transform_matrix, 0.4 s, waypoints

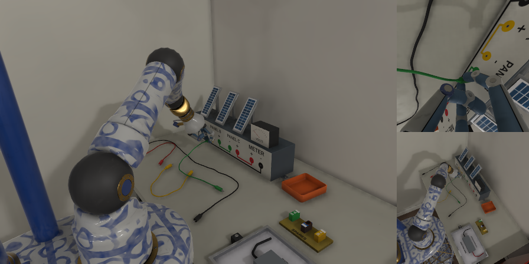R 564 443 73, 55 0 -84, 84 -2 55, 18, tips 0 28 99, 11 2 143, -11 2 143. Base. Camera -7 -477 579, 46 80 -40, 85 -52 -7
matrix: 0.018 0.836 0.548 0.564 1.000 -0.023 0.002 0.443 0.015 0.548 -0.836 0.073; gripper: 0.018; thumb: 0.000 0.028 0.099; index: 0.011 0.002 0.143; middle: -0.011 0.002 0.143
base: 0.000 0.000 0.000

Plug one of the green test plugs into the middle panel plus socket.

matrix: 0.019 0.804 0.595 0.573 1.000 -0.022 -0.001 0.450 0.012 0.595 -0.804 0.055; gripper: 0.004; thumb: 0.000 0.028 0.100; index: -0.002 -0.001 0.136; middle: 0.002 -0.001 0.136
